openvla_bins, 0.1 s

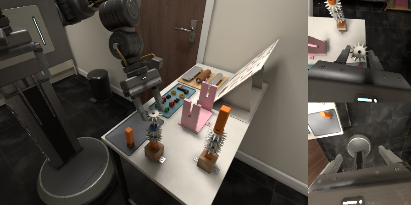R -336 -52 427, 1 77 63, -56 53 -64, 110. L -4 30 500, 35 91 20, -78 40 -48, 54. Base. Camera 562, -1 -77 -63

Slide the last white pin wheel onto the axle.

128 128 128 128 128 128 255 128 131 131 128 128 128 113 128 128 128
